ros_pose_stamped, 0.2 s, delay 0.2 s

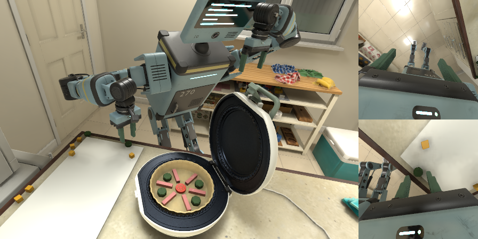R 263 -442 57, 1 0 -100, 28 -96 0, 42. L 351 100 311, 0 0 -100, 0 -100 0, 110. Base. Camera 896 -635 571, -69 48 -55, 53 84 7
right_pose: {position: {x: 0.2625, y: -0.4418, z: 0.0571}, orientation: {x: 0.990, y: 0.141, z: 0.005, w: 0.001}}
right_gripper: {position: 0.0417}
left_pose: {position: {x: 0.3515, y: 0.1004, z: 0.3110}, orientation: {x: 1.000, y: 0.000, z: 0.000, w: 0.000}}
left_gripper: {position: 0.1100}
base: {forward: 0.0000, left: 0.0000, turn_left: 0.000}

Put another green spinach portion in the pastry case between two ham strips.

right_pose: {position: {x: 0.2617, y: -0.4419, z: 0.0325}, orientation: {x: 0.990, y: 0.141, z: 0.005, w: 0.001}}
left_pose: {position: {x: 0.3516, y: 0.1003, z: 0.3109}, orientation: {x: 1.000, y: 0.000, z: 0.000, w: 0.000}}
base: {forward: 0.0000, left: -0.0001, turn_left: 0.000}
